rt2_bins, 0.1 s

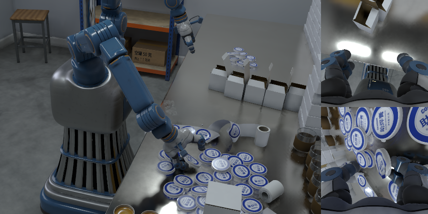R 549 -490 50, 60 33 -73, -64 -34 -69, 56, tips 0 -40 113, 15 37 115, -15 39 114. L 429 89 229, 41 11 -91, 26 -97 0, 90, tips 0 57 116, 15 -55 117, -15 -56 118. Camera 639 -1519 803, -17 85 -49, 97 23 6

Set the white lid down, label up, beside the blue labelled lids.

0 129 128 128 125 134 128 118 128 128 128 128 128 128 128 128 128 128 128 128 128 128 128 55 128 128 128 128 128 128 128 128 128
